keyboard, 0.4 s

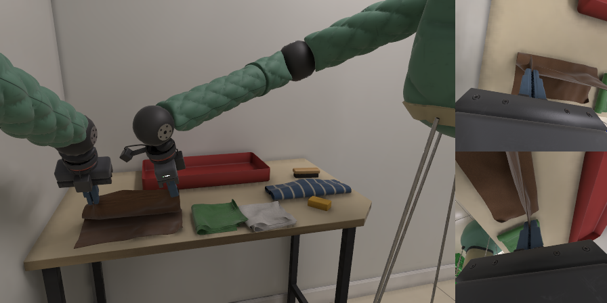R -141 327 766, 10 91 40, -23 -37 90, 2. L -331 328 720, -10 89 45, 98 0 21, 3. Base. Camera 417, 0 28 96, 100 0 0

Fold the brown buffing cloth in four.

R> d6 f24 s25 i6 j1 z3 L> d6 f24 s26 i7 j2 z3
